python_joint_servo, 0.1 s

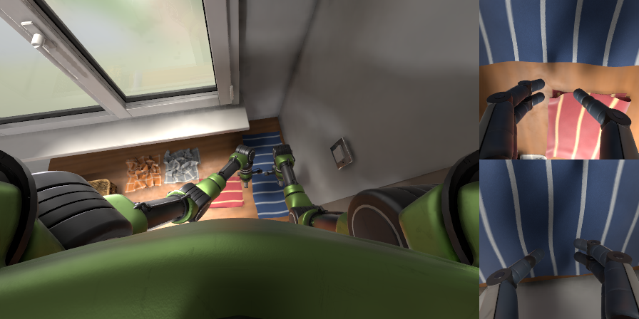R joints -4 -2 72 -6 -106 -6, 367 -213 63, 8 -2 -100, 98 20 8, 44, tips 0 -31 145, 12 30 146, -12 30 146. L joints -37 11 57 23 -95 36, 360 -34 64, 8 -2 -100, -100 -5 -8, 44, tips 0 31 146, 12 -30 146, -12 -30 146. Torso joints 824. Base. Head 0 69. Camera 89 -1 1054, 36 0 -93, 0 -100 0
right.servo_j([-0.076, -0.030, 1.265, -0.100, -1.846, -0.108])
right.gripper.move(0.044)
right.move_thumb(0.000, -0.031, 0.145)
right.move_index(0.012, 0.030, 0.146)
right.move_middle(-0.012, 0.030, 0.146)
left.servo_j([-0.641, 0.193, 0.995, 0.393, -1.665, 0.626])
left.gripper.move(0.044)
left.move_thumb(0.000, 0.031, 0.146)
left.move_index(0.012, -0.030, 0.146)
left.move_middle(-0.012, -0.030, 0.146)
torso.move(0.824)
base.move(0.000, 0.000, 0.000)
head.move(-0.001, 1.200)

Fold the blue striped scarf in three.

right.servo_j([-0.021, -0.040, 1.256, -0.202, -1.840, -0.218])
right.gripper.move(0.045)
right.move_thumb(0.000, -0.032, 0.145)
right.move_index(0.012, 0.031, 0.146)
left.servo_j([-0.705, 0.219, 0.938, 0.473, -1.606, 0.693])
left.move_thumb(0.000, 0.031, 0.145)
left.move_index(0.012, -0.031, 0.147)
left.move_middle(-0.012, -0.031, 0.146)
